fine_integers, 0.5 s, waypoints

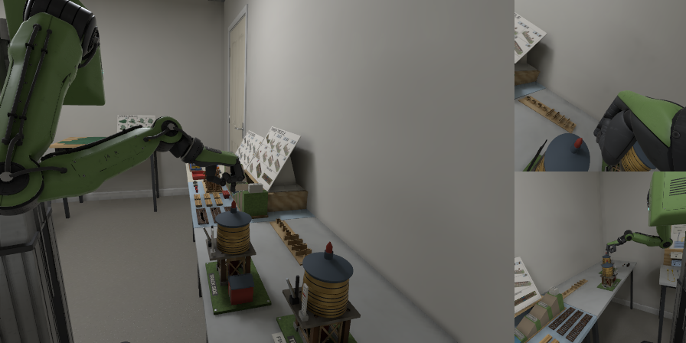R 411 -252 286, 34 -1 -94, 93 -18 33, 0, tips 21 44 80, 18 47 124, 6 44 74, -10 40 66. Base. Camera 147 -915 524, 44 86 -26, 89 -45 3
41140,-25207,28602,22205,18537,3806,0,2079,4405,8043,1753,4698,12399,613,4357,7393,-1011,4000,6623,0,0,0

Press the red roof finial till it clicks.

37388,-31828,30402,22248,18149,691,0,2074,4405,8040,1647,4764,12433,615,4356,7384,-1028,4018,6666,2,0,-7
